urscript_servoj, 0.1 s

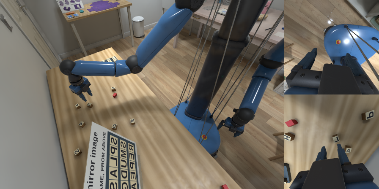R joints 50 37 69 0 -106 -135, 443 -644 853, -1 0 -100, 100 -9 -1, 38. L joints -5 -40 100 0 -60 1, 134 211 576, 0 0 -100, -8 -100 0, 94. Torso joints 627. Base. Camera 703 -89 1448, -54 -33 -77, -46 88 -6
servoj([0.8654, 0.6432, 1.2099, -0.0080, -1.8572, -2.3483]) # right
rq_move(153) # right
servoj([-0.0921, -0.6926, 1.7437, -0.0011, -1.0537, 0.0103]) # left
rq_move(0) # left
set_torso([0.627])
set_base([0.000, 0.000, 0.0000])

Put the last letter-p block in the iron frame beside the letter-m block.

servoj([0.7688, 0.7022, 1.1019, 0.0047, -1.8055, -2.3182]) # right
servoj([-0.0932, -0.6927, 1.7437, -0.0009, -1.0536, 0.0113]) # left
set_base([0.000, 0.000, 0.0004])
